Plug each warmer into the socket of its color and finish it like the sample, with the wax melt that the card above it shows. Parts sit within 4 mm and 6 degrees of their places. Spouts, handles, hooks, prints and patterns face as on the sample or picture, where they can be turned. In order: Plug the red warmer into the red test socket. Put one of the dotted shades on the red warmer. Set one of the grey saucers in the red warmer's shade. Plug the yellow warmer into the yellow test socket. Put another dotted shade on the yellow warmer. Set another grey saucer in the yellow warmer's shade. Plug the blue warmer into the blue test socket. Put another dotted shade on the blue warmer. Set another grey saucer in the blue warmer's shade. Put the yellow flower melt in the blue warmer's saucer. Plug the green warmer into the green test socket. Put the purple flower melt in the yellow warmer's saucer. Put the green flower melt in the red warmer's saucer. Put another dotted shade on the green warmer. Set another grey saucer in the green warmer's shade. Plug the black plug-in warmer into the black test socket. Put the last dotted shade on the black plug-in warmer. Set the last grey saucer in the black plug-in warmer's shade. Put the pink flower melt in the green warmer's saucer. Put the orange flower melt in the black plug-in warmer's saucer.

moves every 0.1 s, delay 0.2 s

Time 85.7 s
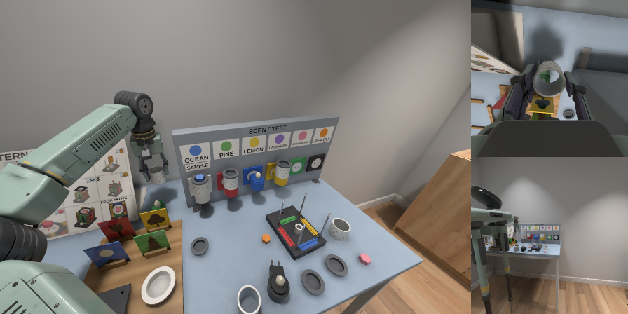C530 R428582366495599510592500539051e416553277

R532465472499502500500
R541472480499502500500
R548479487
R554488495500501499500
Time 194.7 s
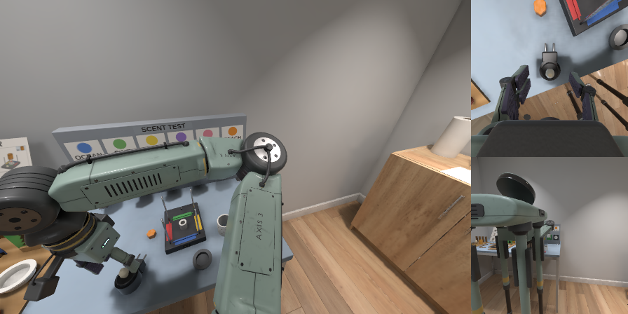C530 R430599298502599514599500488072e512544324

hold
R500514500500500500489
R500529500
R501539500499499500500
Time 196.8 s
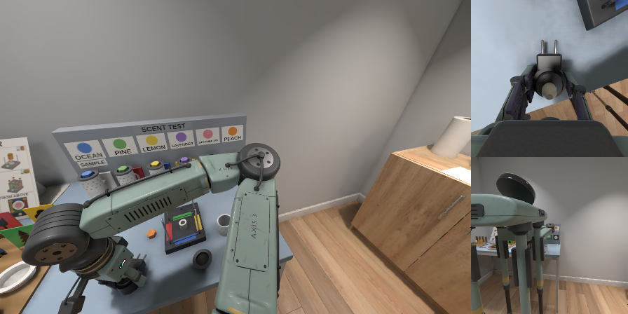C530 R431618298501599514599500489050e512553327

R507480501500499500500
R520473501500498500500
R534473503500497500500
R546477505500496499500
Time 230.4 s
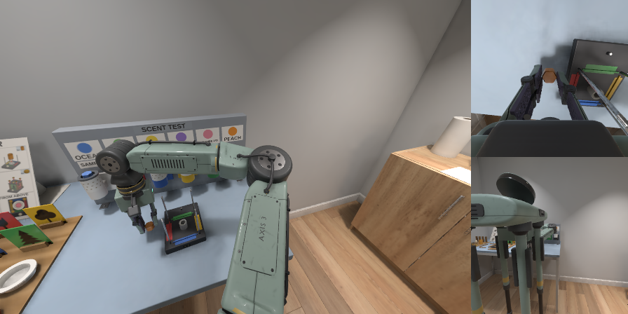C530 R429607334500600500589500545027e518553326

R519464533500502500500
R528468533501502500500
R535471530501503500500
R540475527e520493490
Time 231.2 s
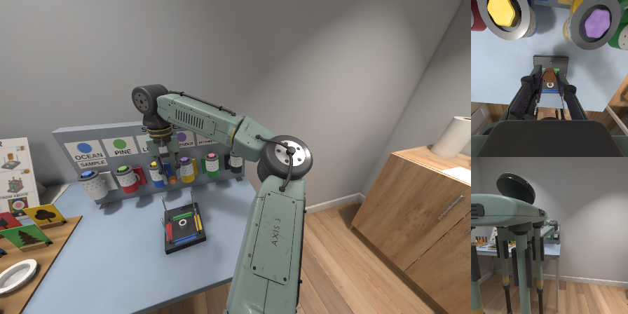C530 R448578358500600500592500539027e525544319

R545483525500502499500e512497492
R545485527501503500500e511498493
R544488529501503500500e507499495
R543491532500502499500e503500498
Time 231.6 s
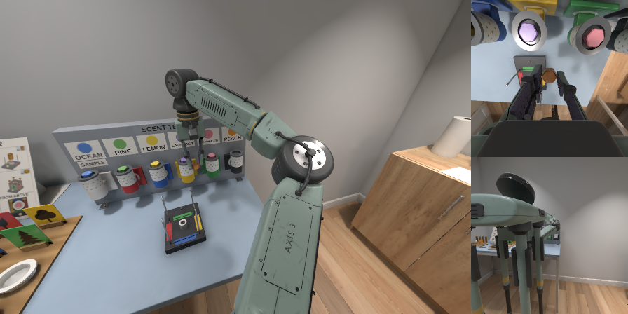C530 R467570368500600499593500536027e532543316

R543496534500502499500e499501502
R541501536500502499500e495503504
R539504537501502499500e492504506
R533505533501502499500e489504508
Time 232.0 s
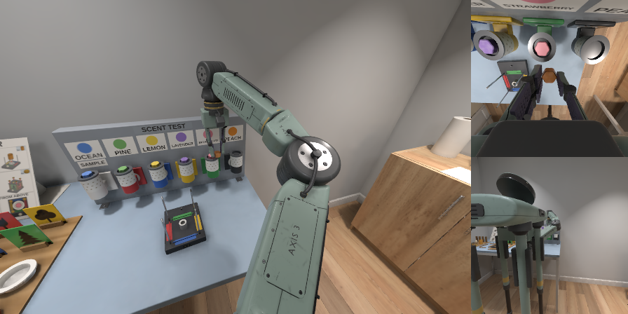C530 R482566379500600500594501533027e534543315

R526505527e489504507
R516504517e491503506
R506502508e496501502
hold
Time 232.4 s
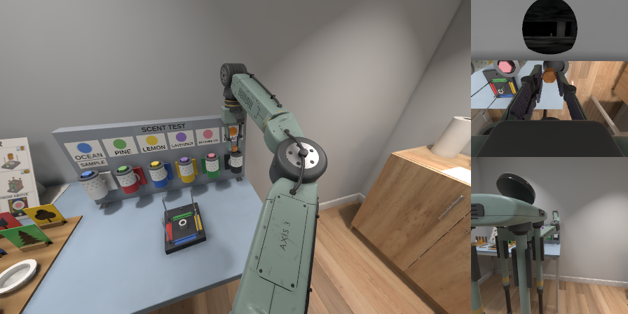C530 R499568393500600499595500530027e530545318

hold
hold
hold
R499508500
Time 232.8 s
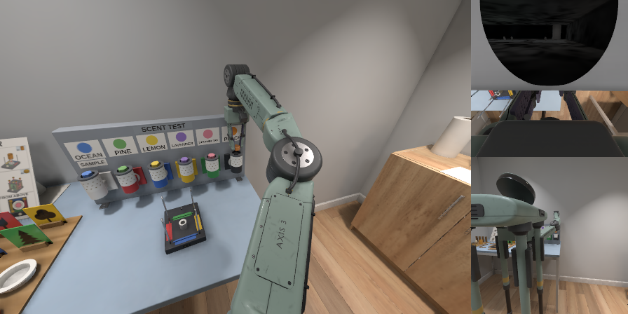C530 R501568395500600500595500530027e529545318

R499515500500500501500
R500516500
R500511500
R499505500
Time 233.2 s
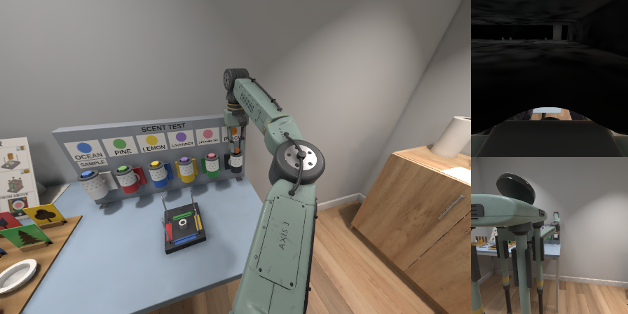C530 R500571396500600500595500530027e530546318

hold
hold
hold
R500500500500499500533
hold
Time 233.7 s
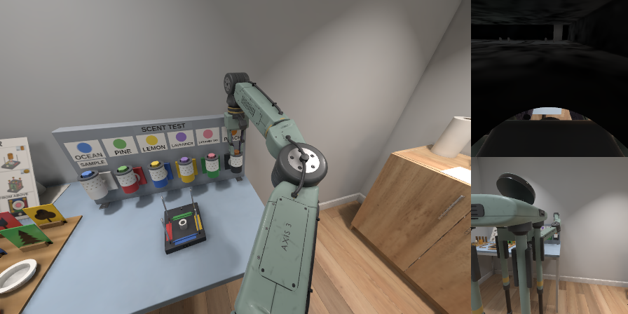C530 R500574396500600500595500530027e532548318

hold
hold
R500500500500501500500
R501499499
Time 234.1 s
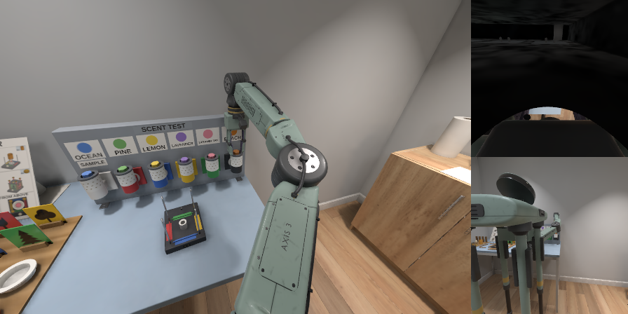C530 R500574396500600500595500531043e532548318

R501494497
R503488492501499500500
R506485480502499501500e521491484
R510485468504500501500e536491473
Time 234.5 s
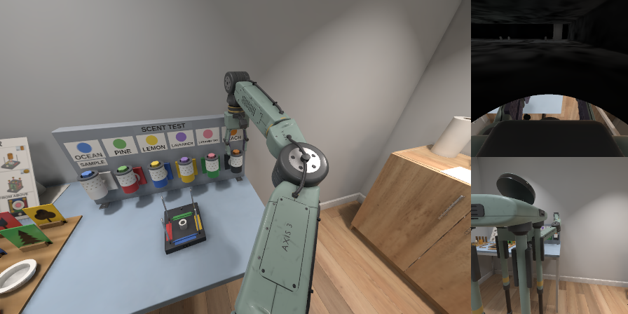C530 R501573395500600500595500530060e532548318

R513489460506501502500e546495465
R514495456507500502500e548501462
R514499457506500503500e544505462
R513501459504500502500e536506465
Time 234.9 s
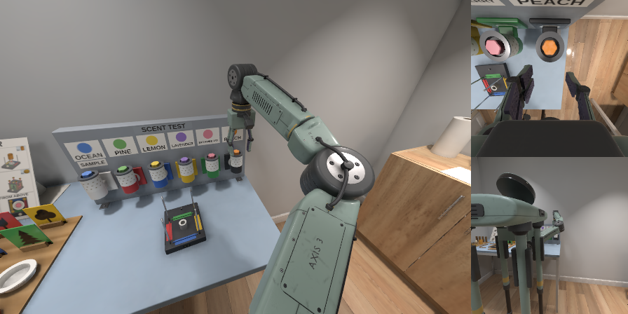C530 R505568382498600508595500530060e545545308

R510501468502500502500e525505473
R507501479
R503501489
hold
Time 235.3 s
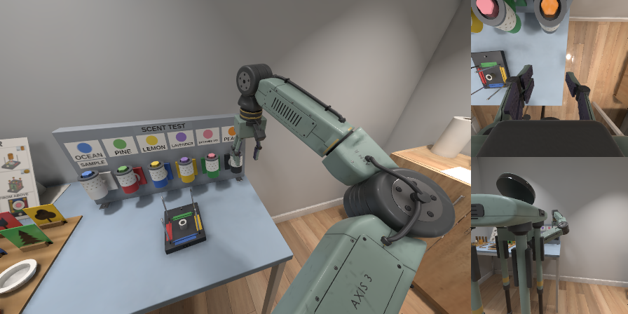C530 R509568367496599514595500530060e560547294

hold
hold
hold
hold
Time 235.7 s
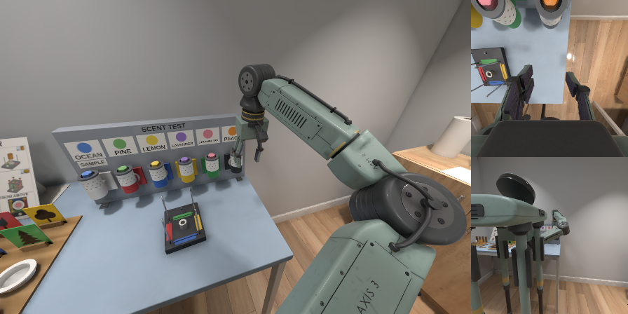C530 R510568365495599513595500530060e562547292

hold
hold
hold
hold
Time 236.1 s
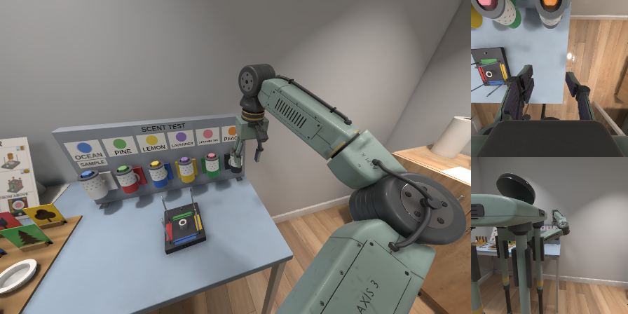C530 R510568365495599513595500530060e562547292

hold
hold
hold
hold
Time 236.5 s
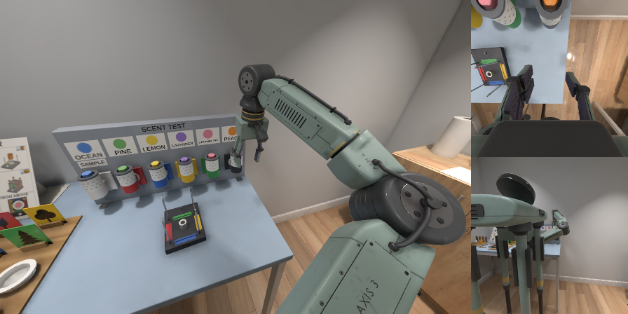C530 R510568365495599513595500530060e562547292

done
